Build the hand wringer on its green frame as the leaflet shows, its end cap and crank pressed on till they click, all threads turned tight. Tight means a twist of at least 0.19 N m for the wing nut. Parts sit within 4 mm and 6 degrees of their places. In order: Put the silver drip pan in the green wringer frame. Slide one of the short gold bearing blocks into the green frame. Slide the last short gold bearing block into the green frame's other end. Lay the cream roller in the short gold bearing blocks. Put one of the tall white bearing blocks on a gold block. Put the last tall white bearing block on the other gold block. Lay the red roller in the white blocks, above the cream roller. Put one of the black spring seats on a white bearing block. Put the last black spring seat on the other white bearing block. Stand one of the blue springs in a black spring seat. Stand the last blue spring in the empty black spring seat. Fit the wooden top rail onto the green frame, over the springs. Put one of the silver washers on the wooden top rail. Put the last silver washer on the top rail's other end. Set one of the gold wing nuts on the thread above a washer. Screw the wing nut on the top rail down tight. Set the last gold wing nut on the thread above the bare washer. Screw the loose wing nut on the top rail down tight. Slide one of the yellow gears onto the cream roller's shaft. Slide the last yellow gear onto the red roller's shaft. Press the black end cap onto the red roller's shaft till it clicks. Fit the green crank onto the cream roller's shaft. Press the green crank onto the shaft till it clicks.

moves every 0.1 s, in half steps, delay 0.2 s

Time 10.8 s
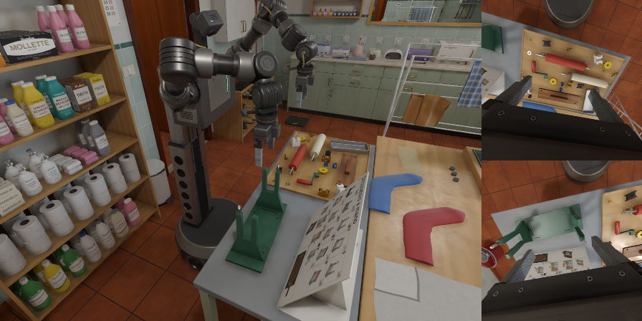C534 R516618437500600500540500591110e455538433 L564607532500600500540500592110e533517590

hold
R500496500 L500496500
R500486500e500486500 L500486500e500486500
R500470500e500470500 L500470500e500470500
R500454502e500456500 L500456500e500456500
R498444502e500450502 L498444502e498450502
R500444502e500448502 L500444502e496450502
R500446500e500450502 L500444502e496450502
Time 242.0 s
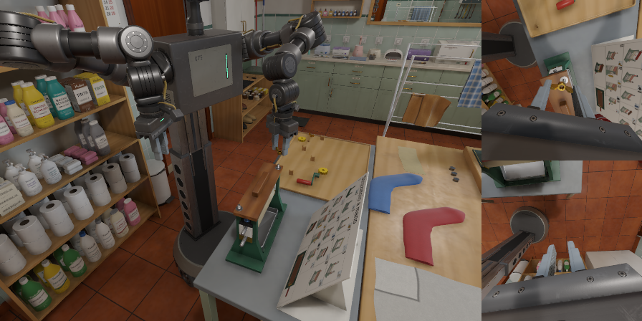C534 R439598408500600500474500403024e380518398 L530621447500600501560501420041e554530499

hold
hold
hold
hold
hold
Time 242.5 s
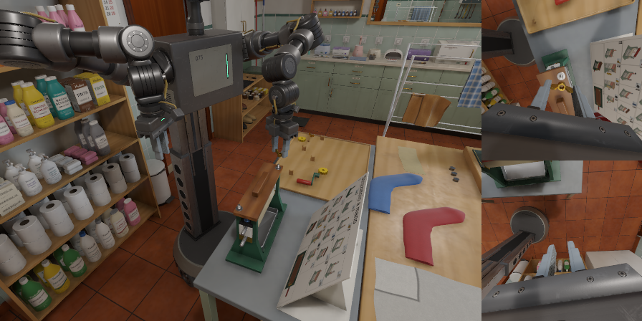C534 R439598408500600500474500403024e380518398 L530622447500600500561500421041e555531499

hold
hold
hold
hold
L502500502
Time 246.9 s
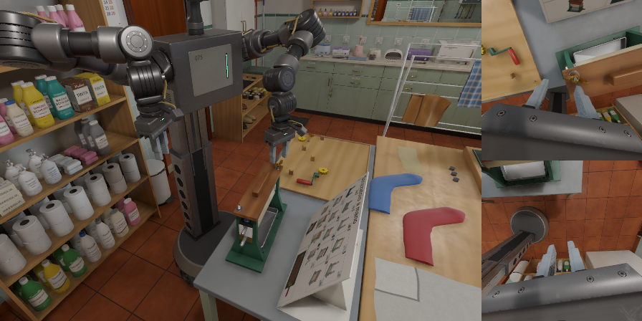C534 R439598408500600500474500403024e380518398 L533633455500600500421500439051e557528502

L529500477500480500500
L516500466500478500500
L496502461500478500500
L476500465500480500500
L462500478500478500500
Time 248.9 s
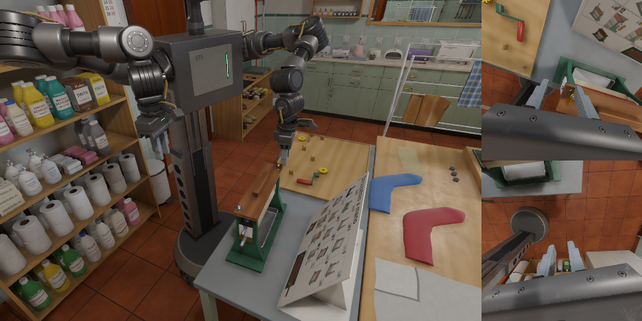C534 R439598408500600500474500403024e380518398 L535633450500600500474500403050e557534500

L455500521500480500500
L470498537498480500500
L489500543500480500500
L509500543500478500500
L525500531500478500500
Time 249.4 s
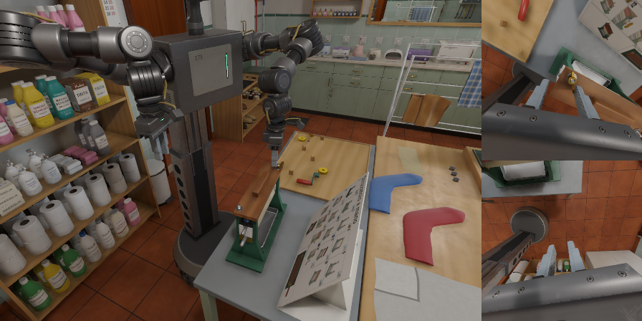C534 R439598408500600500474500403024e380518398 L525633453500600499492499400051e557535499

L536500516500478500500
L537500494500480500500e513498511
L533500476500480500500e500502500
L514500461500480500500e483504486
L495500455500478500500
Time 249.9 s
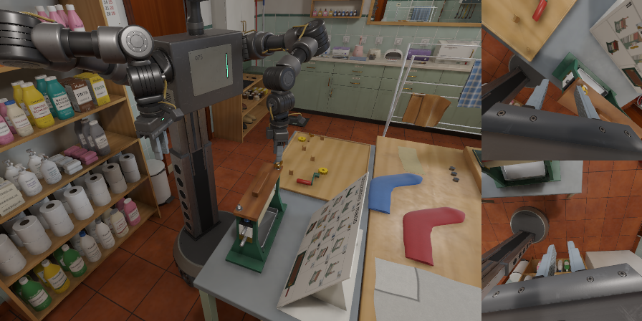C534 R439598408500600500474500403024e380518398 L532633457500600499510499400051e562536503

L476500459500478500500
L459500469500478500500
L453500489500480500500
L453500509500480500500
L463498528498478500500
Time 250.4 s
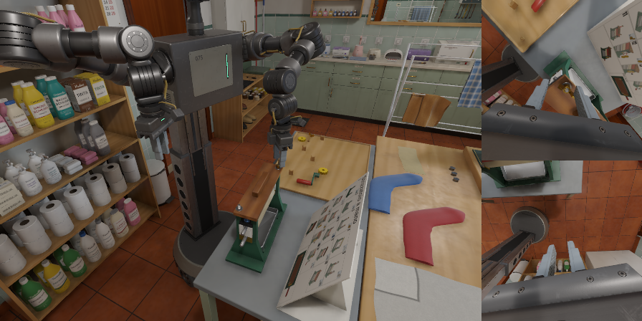C534 R439598408500600500474500403024e380518398 L528633449500600500527500404051e555538497

L477500540500478500500
L497500542500478500500
L518500538500480500500
L534500522500478500500
L540500504500478500500
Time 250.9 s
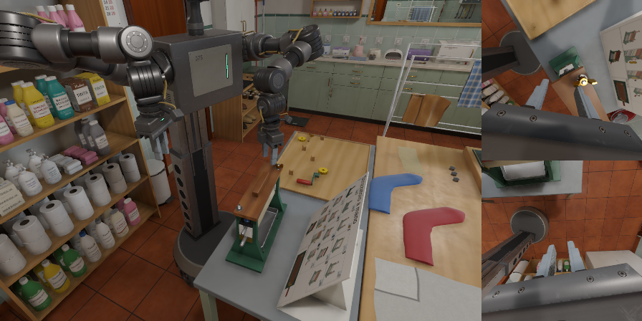C534 R439598408500600500474500403024e380518398 L522633455501600500544500410051e559539499

L534500484500478500500
L522500466500480500500
L515500459500484500500e480498484
L516498464500490500500
L515500474
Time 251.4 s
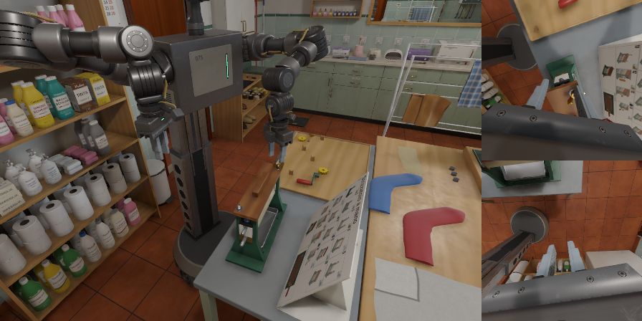C534 R439598409500600500474500403024e380518398 L529633454500600500559500419050e560540500

L510504479
L500508482
L488506485
L483504488
L489502495
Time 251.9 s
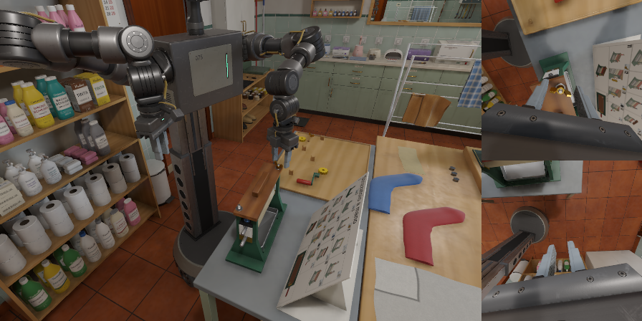C534 R439598408500600500474500403024e380518398 L531634447500600500561500421051e556541497

hold
hold
hold
L500500500500500500460
L500500500500500500460
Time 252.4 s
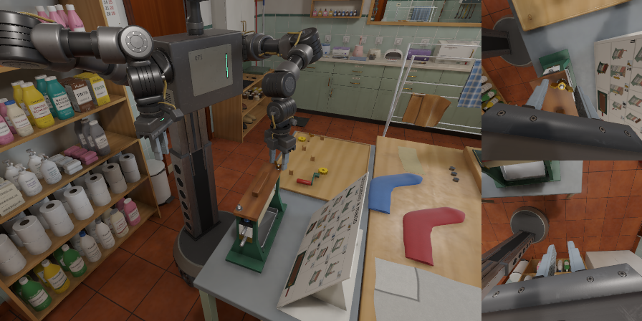C534 R439598408500600500474500403024e380518398 L529634446500600500561500421051e555541497

L498500500500500500460
hold
L500500500500500500490
L500500500500500500490
L500500500500524500490
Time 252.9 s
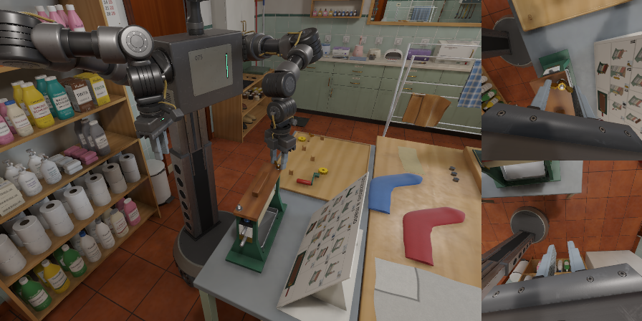C534 R439598408500600500474500403024e380518398 L529634446500600500561500421041e555541497

L500500500500568500500
L500500500500606500500
L500500500500624500500e482464496
L500500498500624500500
L500500498500624500500
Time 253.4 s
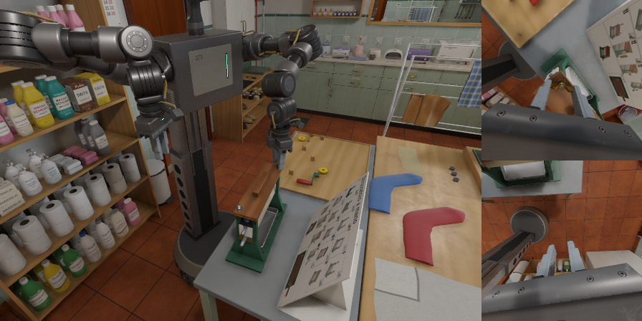C534 R439598409500600500474500403024e380518398 L529634446500600500507500400041e554538496

L500500498500624498500
L500500498500624498500e486482496
L500500496500626500500
L500500496500626500500e496494500
L500500496500624500500e498498500
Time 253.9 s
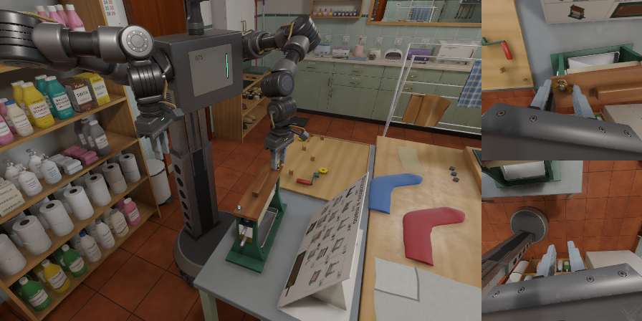C534 R439598409500600500474500403024e380518398 L529634447500600500418500442041e550532496

L500500496500624500500e500502500
L498500496500624500500e500502500
L498500496498626500500e502502500
L498500496498626500500e502500500
L498498496498626500500e502502500
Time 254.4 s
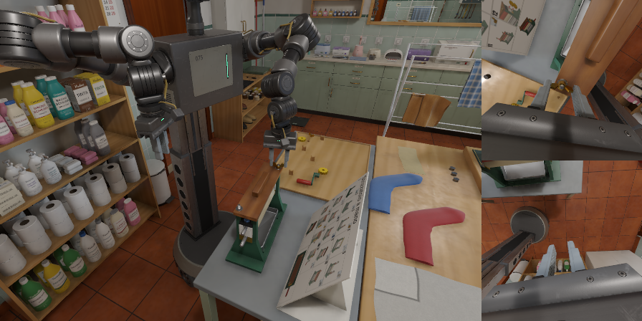C534 R439598408500600500474500403024e380518398 L530634447500600500409500540041e550531496

L496498496500626500500e500502500
L496498496500626500500e498500500
L496498498500602500500
L498498498498556500500
L500498498498520500500
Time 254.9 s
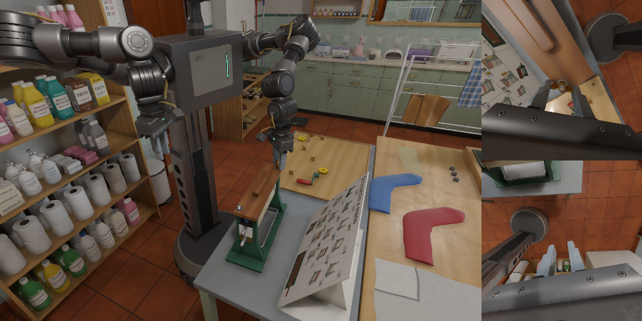C534 R439598408500600500474500403024e380518398 L530634446500600500484500599041e549531495

hold
hold
L502500498500500500514
hold
hold
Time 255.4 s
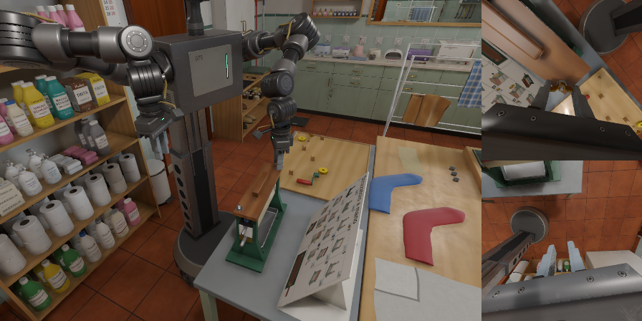C534 R439598408500600500474500403024e380518399 L529634446500600500493500600040e549531496

hold
hold
hold
L500496502
L498478502
L500458500500500500505
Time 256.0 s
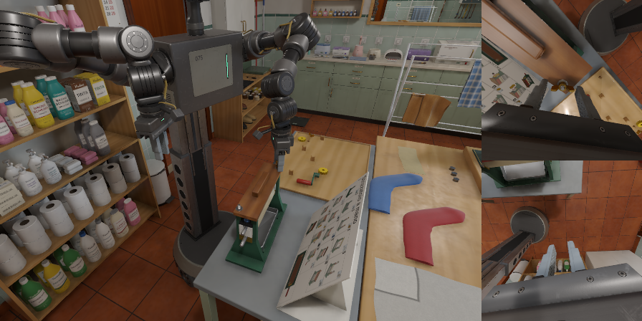C534 R439598408500600500474500403024e380518398 L530634446500600500493500600054e549531495

L500448500
L500452502
L500470502
hold
hold
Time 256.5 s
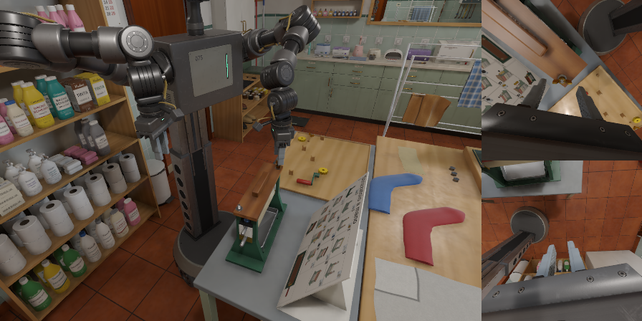C534 R439598408500600500474500403024e380518398 L529625446500600500493500600059e549524498

hold
L500500500
hold
hold
hold
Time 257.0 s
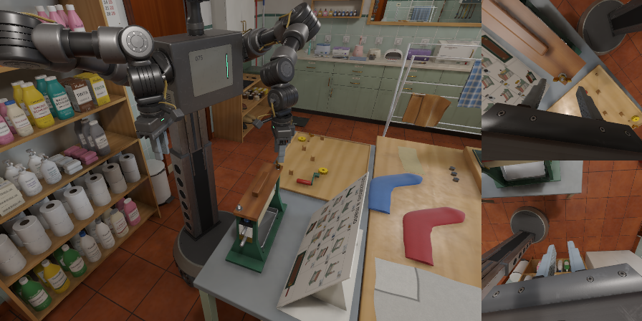C534 R439598408500600500474500403024e380518398 L529624446500600500493500600059e549524498

B500500501
B500500508
B500500520
B500500536
R506498503 B500500550
R508498503 L506500505 B500500562
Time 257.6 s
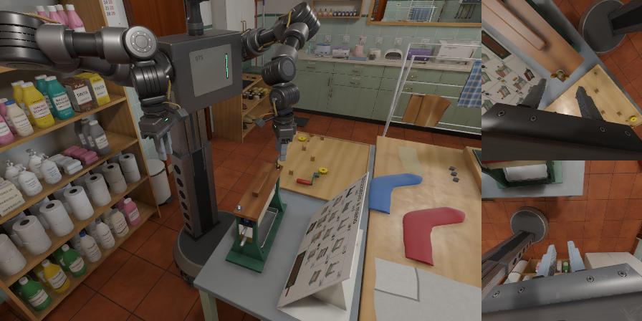C534 R445598408500600500479500402024e387518395 L533624450500600500488500599059e551524503

L506500505 B500500570
L504500504 B500500575
B500500576
R498500502 B500500577
B500500571
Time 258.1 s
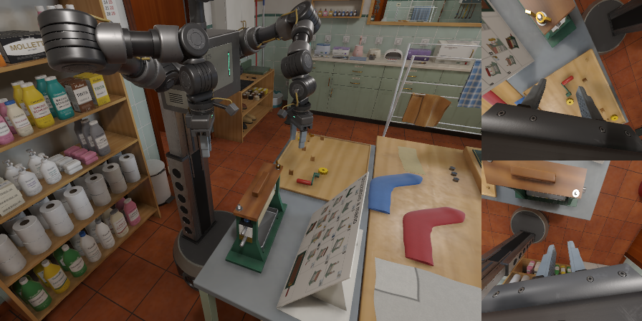C534 R479598413500600500504500400024e425518386 L553624476500600500464500593059e557523531

B500500565
B500500553
B500500541
R496500498 B500500527
R494500495 L496498496 B500500512
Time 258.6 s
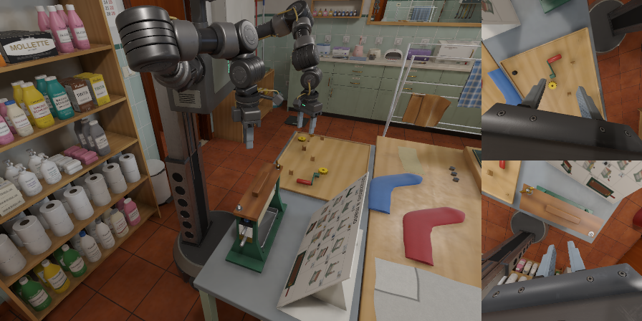C534 R505598423500600500525500403024e458518385 L565624501500600500445500583059e556524555

R494500495
hold
L498500498
hold
hold
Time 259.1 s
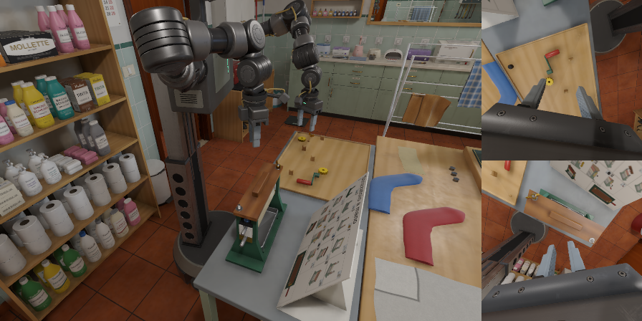C534 R506598424500600500527500404024e461518385 L565624502500600500443500582059e555524557

hold
hold
hold
L509510527500478500500
L520522557500452500500
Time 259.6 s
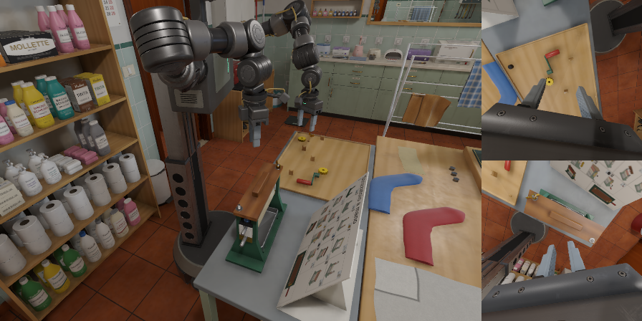C534 R507598424500600500527500404024e461518385 L565624502500600500443500582059e555524557

L530536588500428500500
L537542601500418500500
L538546611500410500500
L538546609500408500500
L536548609500406500500
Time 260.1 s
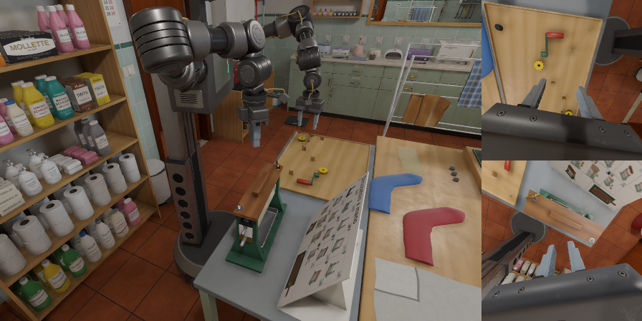C534 R507598424500600500527500404024e461518385 L572632522500600500408500540059e564531574

L536546607500408500500
L538548609500406500500
L540548611500408500500e509538596
L538548611500408500500
L538548609500408500500
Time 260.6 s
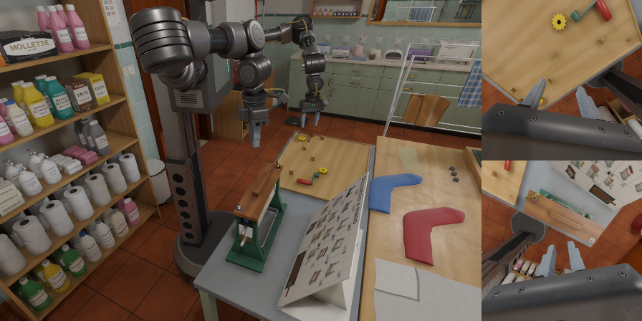C534 R507598424500600500527500404024e460518385 L581644548500600500407500463059e570542599

L538548609500408498500
L538550609500408498500
L538550609500408500500
L538552609500408500500
L538554609500408500500
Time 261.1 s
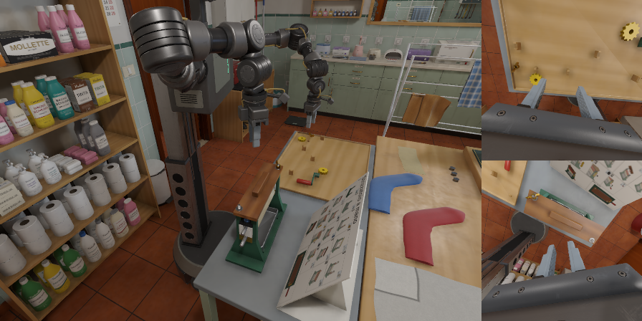C534 R506598424500600500527500404024e460518385 L590656574500600500459500409059e568553621

L538556609500408500500e479542560
L537556605500410500500
L534554596500418498500
L526550575500436498500
L518542552502456498500
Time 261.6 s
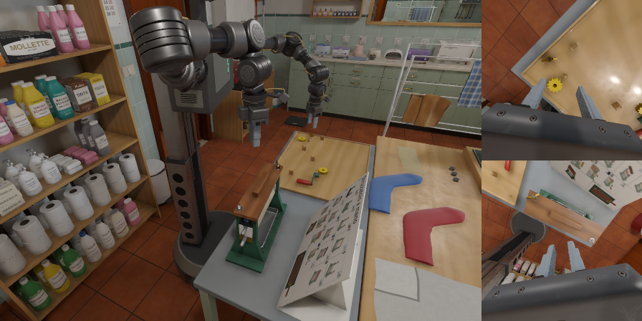C534 R507598424500600500527500404024e461518385 L599669599500600500533500405059e563564634

L511526527500476500500
hold
hold
L498498498
hold
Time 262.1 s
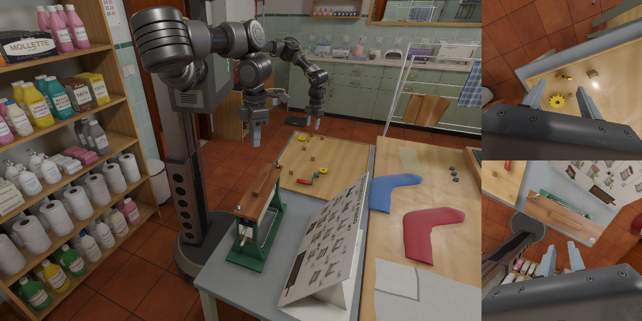C534 R507598424500600500527500404024e461518385 L602675606500600500552500414059e562568636

hold
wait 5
L500500498
hold
hold
hold
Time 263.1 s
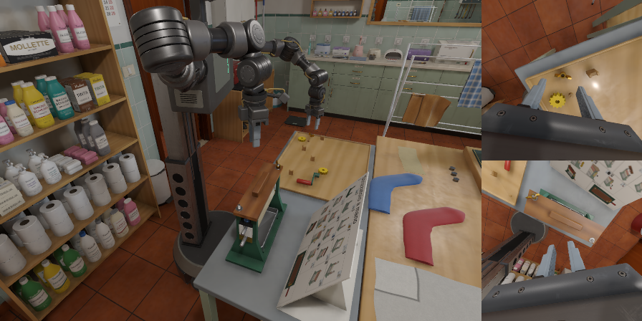C534 R507598424500600500527500404024e461518385 L602675606500600500551500414059e562568636

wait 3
L502524500502496500500
L504548500502492500500
L502562498500492500500
L502554498
L502544500
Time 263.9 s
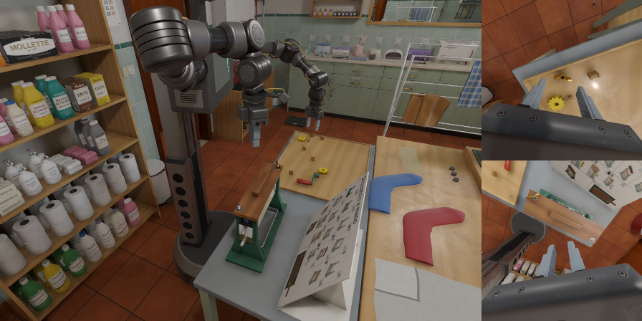C534 R506598424500600500527500404024e461518385 L602680606500600500554500416059e563573633

L500530500
L500516500
hold
hold
L500500500500500500494
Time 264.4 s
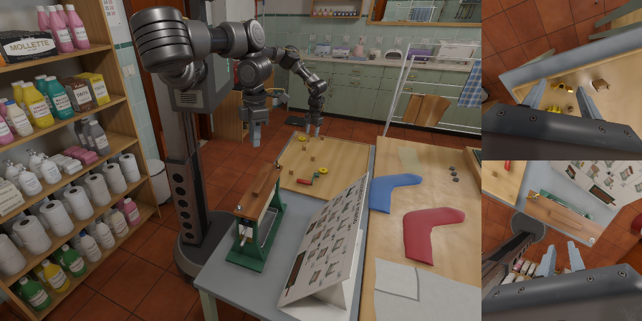C534 R507598424500600500527500404024e461518385 L602688606500600500555500416059e562578630

hold
hold
L498500502500500500494
hold
L500500500500500500494
hold
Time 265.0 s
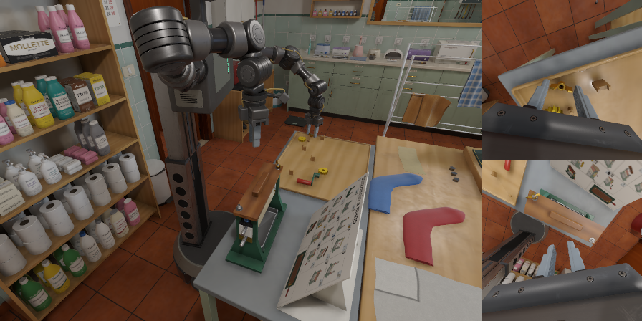C534 R507598424500600500527500404024e461518385 L602688606500600500555500416048e562578631

L500498500500500500494
hold
L500500500500500500494
L500500500
hold
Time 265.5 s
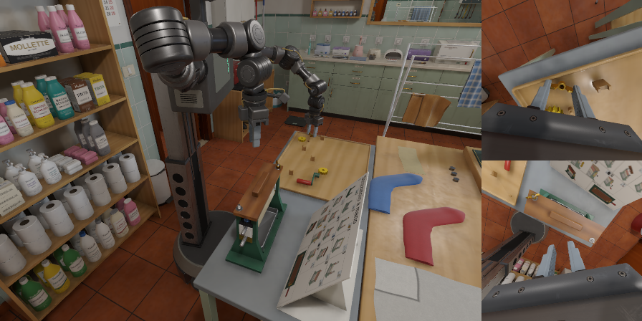C534 R507598424500600500527500404024e461518385 L602688606500600500555500416041e562578631

hold
L500470500500498500490
L498438496
L497408470500488500500e506436517
L495396439500478500500
L494386413502470500500
L493386401502466500500
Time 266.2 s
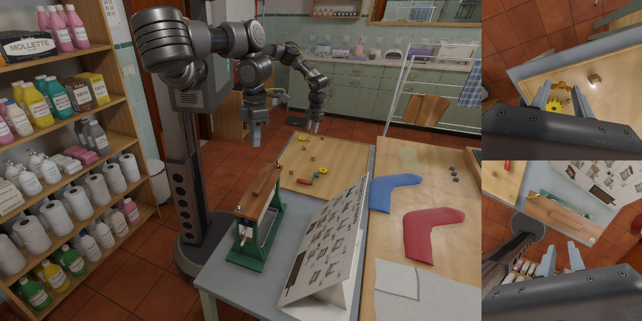C534 R507598424500600500527500404024e461518386 L602676603501600500559499419041e563569633

L492388392500462502500
L492390390500460502500e523440438
L490390388500460502500e522422426
L490392388500460500500e517412417
L490392388500460500500e510406411
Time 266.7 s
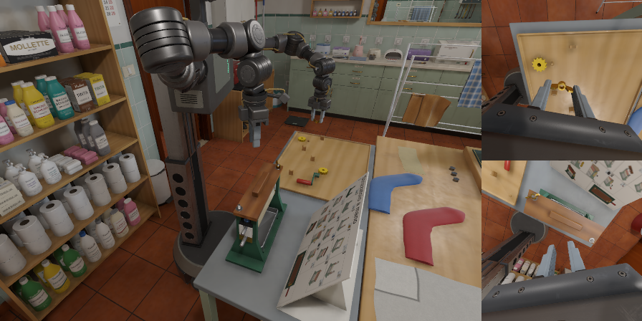C534 R507598424500600500527500404024e461518386 L600649579501600500580500440041e568554622

L490394388500460502500e502410406
L492398392500462502500e495412405
L491406400500464500500e490428410
L493424419500472500500e484434424
L495444441500478500500e486456444
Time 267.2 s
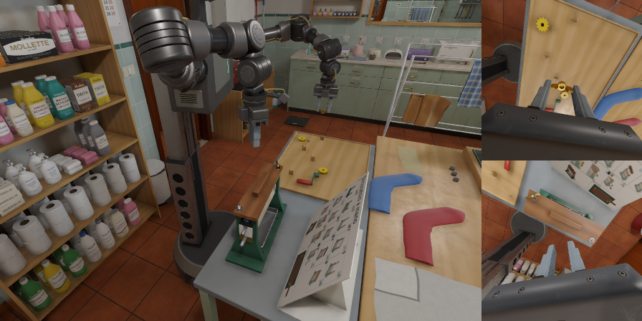C534 R507598424500600500527500404024e461518385 L598624552500600500595500469041e568533600

L498468468e489472469
hold
hold
hold
hold
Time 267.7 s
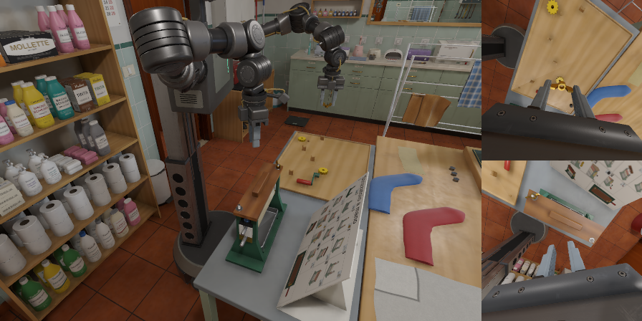C534 R506598424500600500527500404024e461518386 L597614542500600501598500482041e566527592

hold
hold
B500500496
B500500489
B500500479
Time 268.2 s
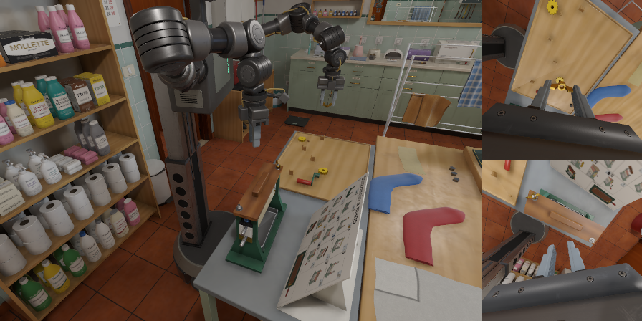C534 R506598424500600500527500404024e460518385 L597615542500600500598500481041e567527592

B500500470
R496500498 L498498496 B500500461
B500500454
R496500498 L498498496 B500500447
B500500440
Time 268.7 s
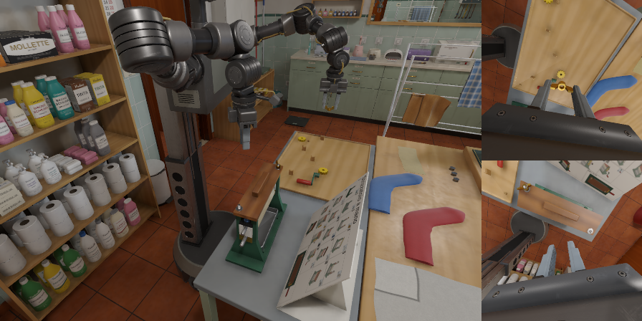C534 R495598419500600500517500402024e443518385 L597615527500600500596500472041e572527578

B500500433
R498500500 L498500500 B500500429
B500500424
B500500420
L498498498 B500500417
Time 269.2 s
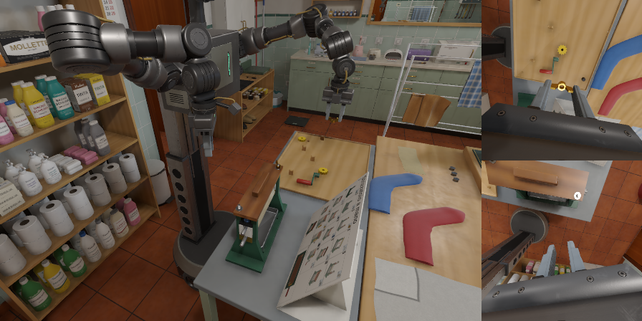C534 R466598410500600500494500400024e406519389 L590615492500600500587500451041e577527546

B500500414
R498498502 B500500412
B500500413
B500500412
B500500414
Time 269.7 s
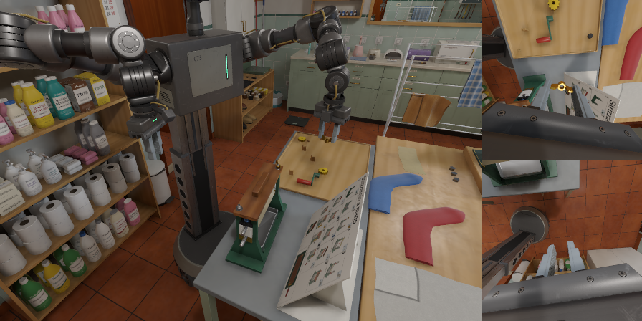C534 R426598409500600500465500406024e362519408 L569615450501600500568500427041e573527505

B500500415
B500500419
B500500424
L502500502 B500500427
B500500433
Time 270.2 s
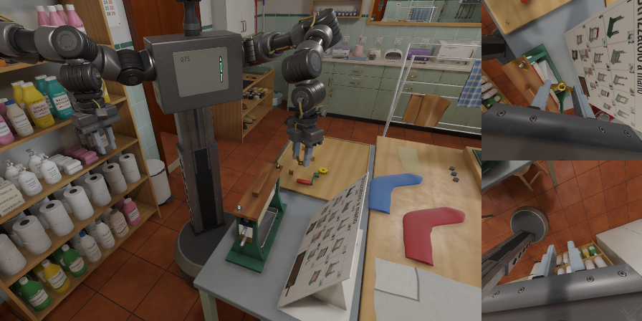C534 R388598420500600500439500421024e327519438 L537615417501600500544500410041e557527469

R502500500 B500500440
B500500447
L504500502 B500500454
B500500462
B500500470
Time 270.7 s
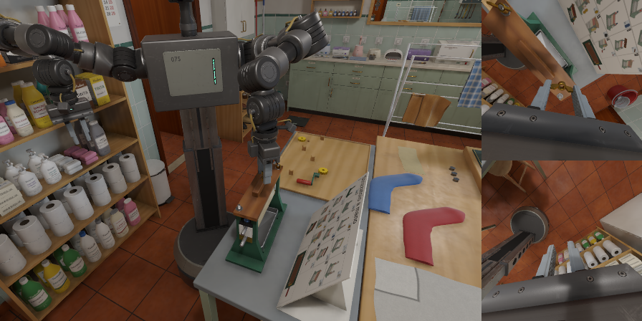C534 R364598436500600500423500436024e309519464 L508615400501600500523500403041e540527447

B500500479
R504500500 B500500488
R504500498 L504500500
hold
hold
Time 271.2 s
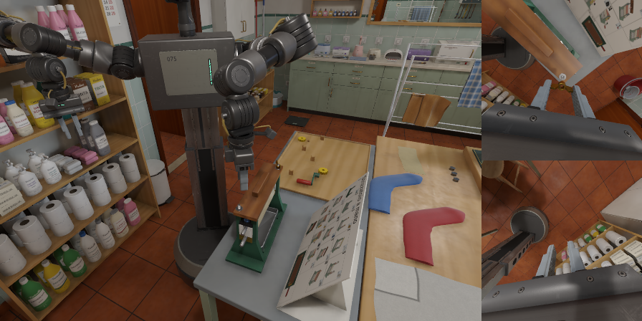C534 R356598443500600500418500443024e304519473 L497614396501600500515500401041e534527441

hold
hold
hold
L490516497500502500500
L483532494500504500500
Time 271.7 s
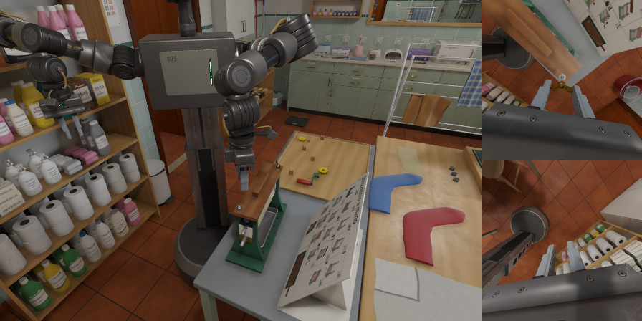C534 R356598442500600500418500443024e304519473 L497615396501600500515500401041e534527441

L481540494
L485534494
L492522497500502500500
hold
hold
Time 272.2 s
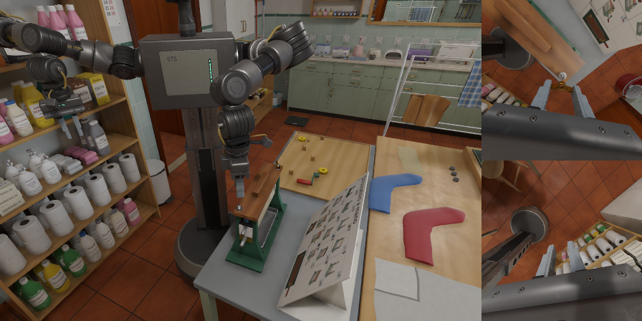C534 R356598442500600500418500443024e304519473 L494622394501600500513500401041e531532439

hold
hold
hold
hold
hold
